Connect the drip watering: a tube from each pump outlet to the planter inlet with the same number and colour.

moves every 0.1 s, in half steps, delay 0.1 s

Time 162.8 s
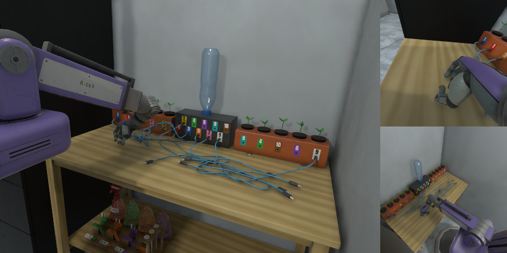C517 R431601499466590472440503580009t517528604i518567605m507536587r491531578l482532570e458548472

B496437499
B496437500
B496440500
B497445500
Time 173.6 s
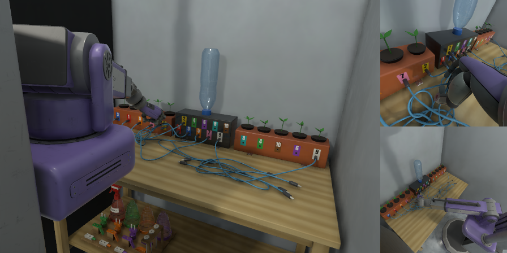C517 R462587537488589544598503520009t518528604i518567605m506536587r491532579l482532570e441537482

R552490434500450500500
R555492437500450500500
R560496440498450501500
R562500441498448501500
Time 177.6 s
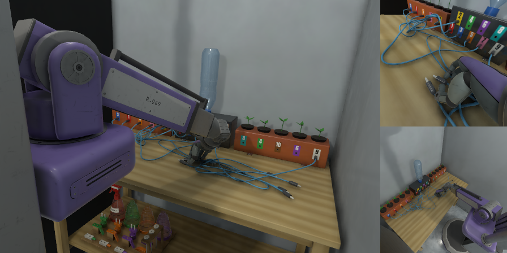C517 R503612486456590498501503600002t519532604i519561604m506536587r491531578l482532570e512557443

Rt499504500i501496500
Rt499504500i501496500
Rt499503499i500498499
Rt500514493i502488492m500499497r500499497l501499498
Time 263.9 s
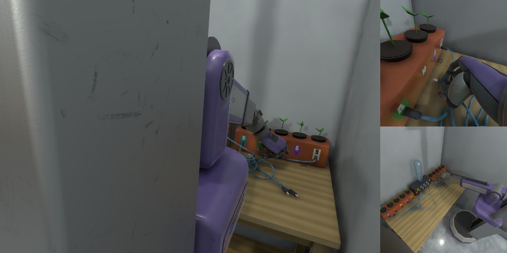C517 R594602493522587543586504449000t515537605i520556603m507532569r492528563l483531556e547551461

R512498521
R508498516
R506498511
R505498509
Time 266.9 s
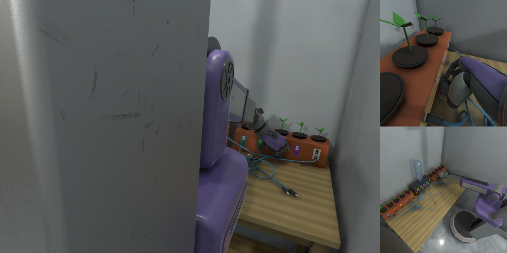C517 R597602501523587544586504449000t516534603i518562604m507533581r491530573l483531565e550552468

R500500494496496501500t502496500r500501503
R501498489494492502500i500501500m500502502r500501503
R500498487491488505500t499501500i500499500m500501501l500501502
R499500484489486506500t499501500l500500502
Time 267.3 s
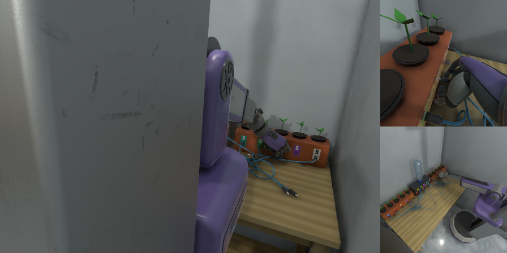C517 R596602500520588542587503451010t518528604i518569606m506536586r491531578l482532569e550551467

R499500485491488505500
R501500489495492504500l500500501
Ri500499499
R499498498498498501500
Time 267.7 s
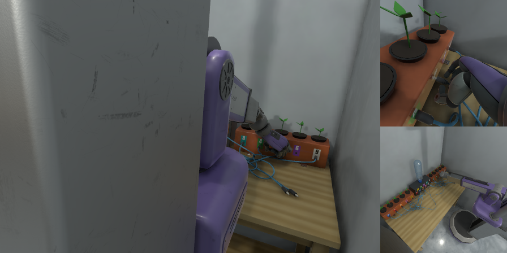C517 R596603497514591539591504458009t518528604i517568606m506536587r491531578l482532570e552550465

hold
R499498498
hold
Rt500503500i500497500
R501498496t500504500i501496500
Rt500504500i501496500
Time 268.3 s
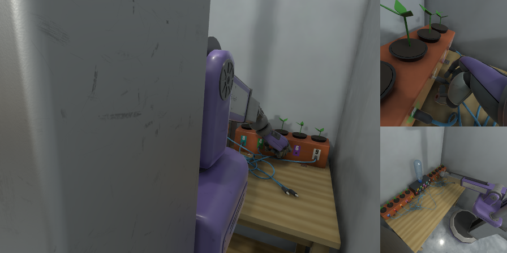C517 R596603497514591538591504458007t517530604i518566605m506536587r491531578l482532570e552550465

R499498498t500503500i501495499
R500498500i500495499
R499498498t500502500i500495499
Rt500502500i500495499
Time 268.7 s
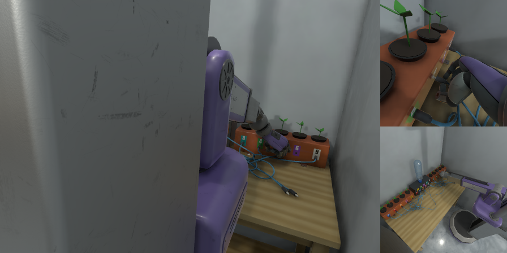C517 R596603497514591538591504458000t517534604i519560604m506536587r491531578l482532570e552550465

Ri500500499
R501498502t501509495i502490494m500499498r500499498l501500499
R501500504t502519488i504482487m500498496r500499496l501499497
R501500504t504525482i506476480m500498496l502499496
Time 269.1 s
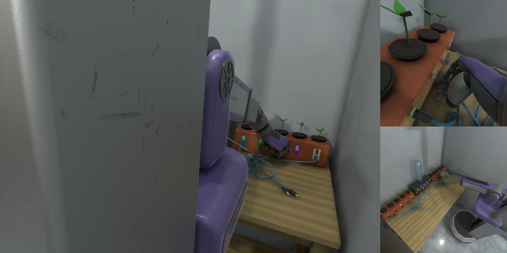C517 R596603497514591538591504458000t517536603i519558603m506536586r491531578l482532570e552550465

R499500504t504525482m500498496r500499496l502499496
R501500508t504526481m500498496r500499496l502500496
R502500512m500499496r500499496l501499496
R504500518m500499496r500499496l501499496
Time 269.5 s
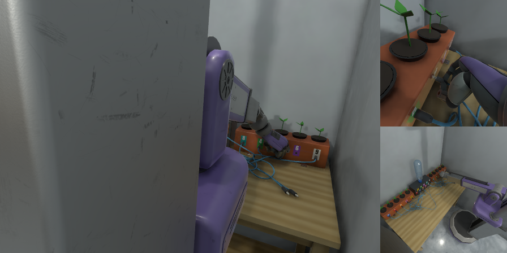C517 R596603497514591538591504458000t517536604i519556602m506533581r492530574l484531564e552550466

R506500523t505525480m501499496r500499496l501499496
R507500527m501499496r500499496
R508502529m500499496r500499496l500500498
R507502527i506477480m500499496r500499496
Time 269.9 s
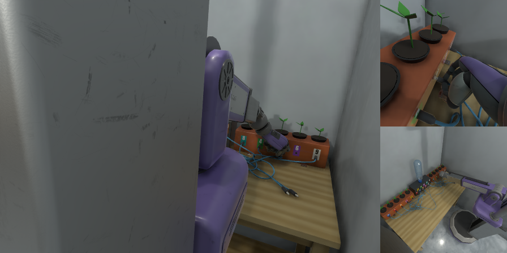C517 R596602499514591538590504457000t513538604i519557603m507532576r492529569l484530559e552550468

R506504523
Rm500500497r500500496l500501499
hold
hold
R499506511t504513491i503487491r500500499
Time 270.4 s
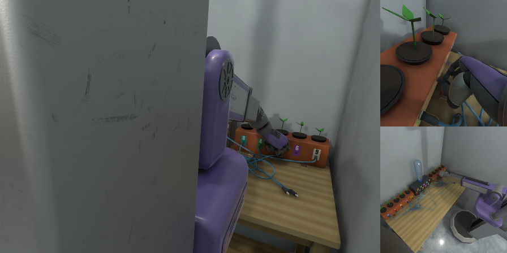C517 R597602500515591538590504457000t513538604i519557603m507532571r492528566l483531557e553550468

R497506503t501500500i500499500m500500501r500500501l500499501
R496506501t500499500i500501500
hold
R498506501t500498500
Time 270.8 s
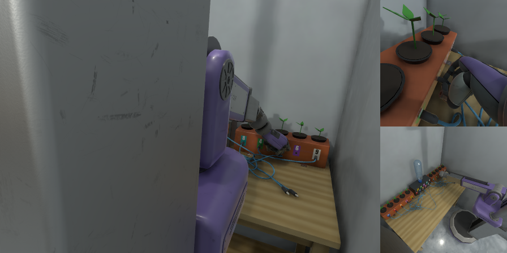C517 R596602500514591539591503458000t513537604i519560603m507532572r492528567l483530558e552550467

R496502495500498500500t500498500i500500501
R489486479500490500500t500494500i499504502m500500501r500500501l500500501
R482468460499478503500t501491501i498508503m500501507r500500503l500501505
R479460437497456503500t503493501i498508502m500502509
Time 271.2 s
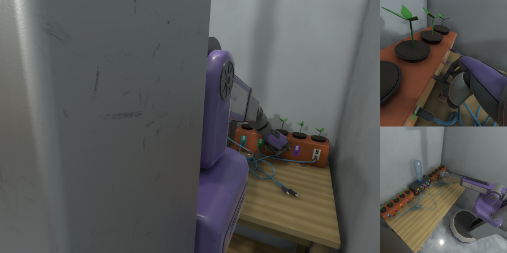C517 R594600496511591539593504464002t513531604i518563605m507532574r492528568l483530559e551547462

R479466425495438504500t503497500i499504500m499503510r499502506l500502509
R479478425495428504500t503500500m499503508r499502505l500501506
R481488431493426504500m500501503r500502505l500501504
R484496434493424504500i500499500m500501503r500501503l500501502
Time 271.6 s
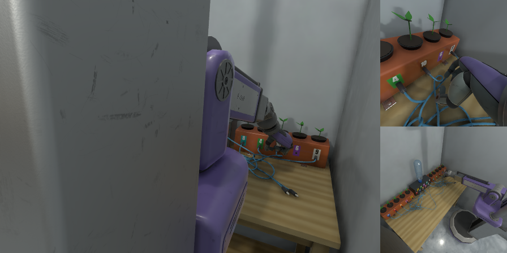C517 R589595482491593536599506509008t517528604i518568605m506535584r491530575l482531566e553541438

R484500436492424503500m500501502r500501503l500501502
R486502439494422500500l500501504
R486504441493422498500
R486506441491424499500m500501501
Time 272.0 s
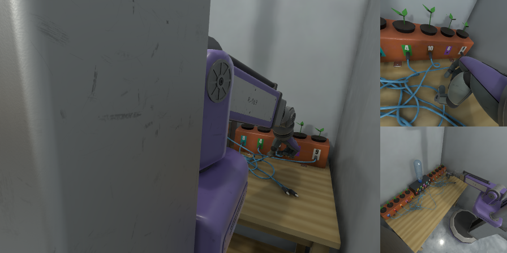C517 R586596469476594522582508557008t517528604i518567605m506536586r491531578l482532570e561540422

R485508442491424499500
R485510442492424496500
R484510442492422496500
R484512440492422496500
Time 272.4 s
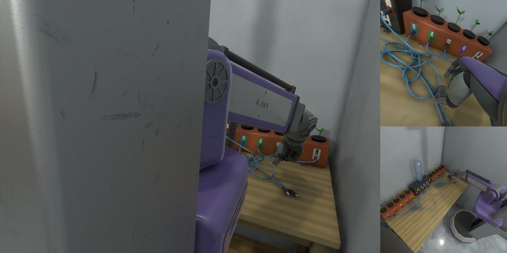C517 R583597457472596503544510589008t517528604i518567605m506536587r491531579l482532570e570540413

R484512442492422494500
R483512444494424494500
R484510446494422496500
R485510448494422496500
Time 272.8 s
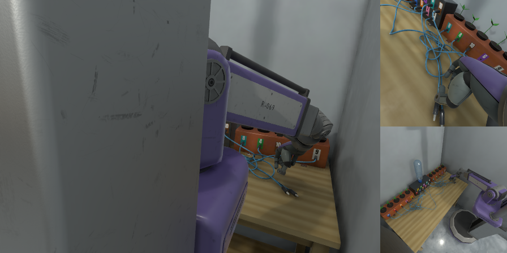C517 R580600446480597487494512599008t517528604i518567605m506536587r491531579l482532570e576541410

R488510451494422496500
R490508457495422497500
R492506463495422497500
R494502470494424500500
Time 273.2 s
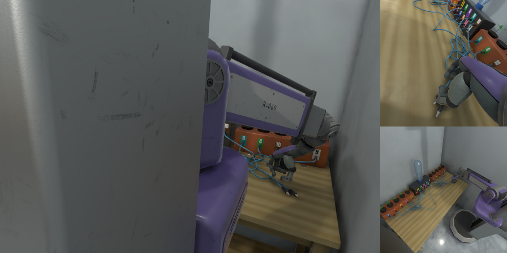C517 R578601437493597478446515583008t517528604i518567605m506536587r491531579l482532570e581542412

R497500478492424501500
R502498487490424501500
R504494492488422502500
R507490502484424501500
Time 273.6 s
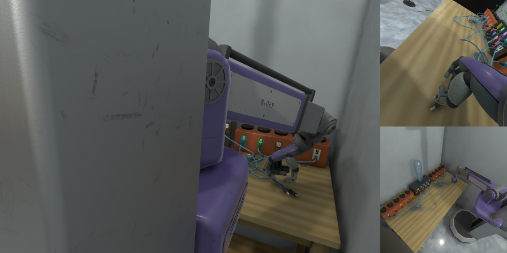C517 R578601434505596473412517544008t517528604i518567605m506536587r491531579l482532570e583542423

R509488508483424499500
R513488514480426498500
R515488518480426498500
R518492523480426496500
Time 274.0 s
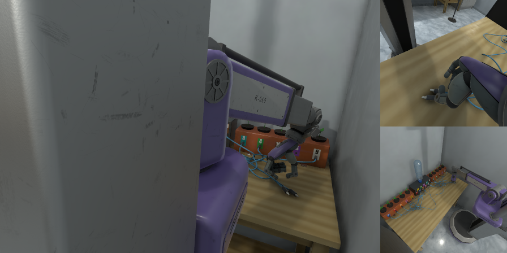C517 R581599436521593469402520493008t517528604i518567605m506536587r491531579l482532570e581542439

R520496523480430496500
R518508515482446498500
R515516506487466500500
R508514499492484501500
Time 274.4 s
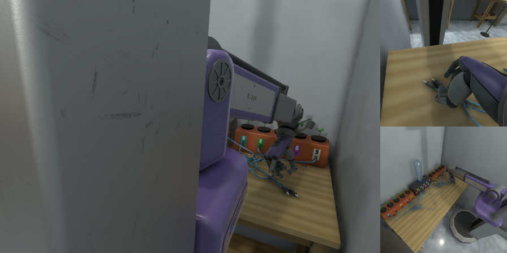C517 R585600439534589470413518455008t517528604i518567605m506536587r491531579l482532570e576545451

hold
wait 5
R500498500
hold
hold
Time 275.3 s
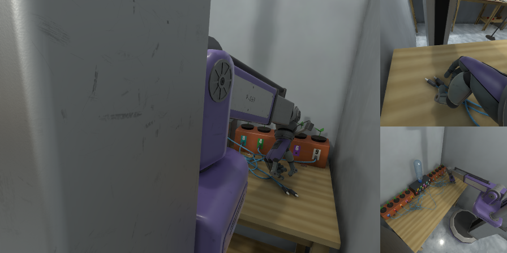C517 R586601439535588469414517453008t517528604i518567605m506536587r491531579l482532570e576547452

R499500498
hold
R504502494500504500500t500503500i500497500
R510508486499510503500t500505499i501495499
R517520475497518505500
R523532469498524507500i501496499
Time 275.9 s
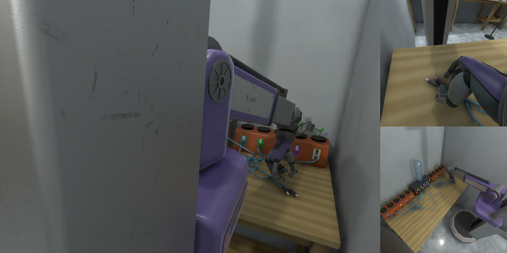C517 R587602438532589467411516456004t517532604i518564605m506536587r491531579l482532570e580549450

R522536471497522510500
R514536480497514510500t500501500i500498500
R508526491498506507500t500499500
R506514500499500503500t501503498i501495497m500499498r500500498l500500499
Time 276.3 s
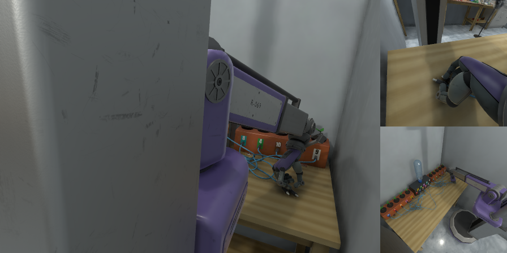C517 R590609433523589461406510468000t517534604i519561604m506536587r491531579l482532570e588556447

R512504504500494500500t501509495i502490494m500498496r500499496l501499497
R518504509500490500500t501512494i502490494m500498496l501499496
R527504512500484500500t500500501i499504502m500501502r500500501l500500502
R537504517500478500500t499500502i498504503r500501502l500501502
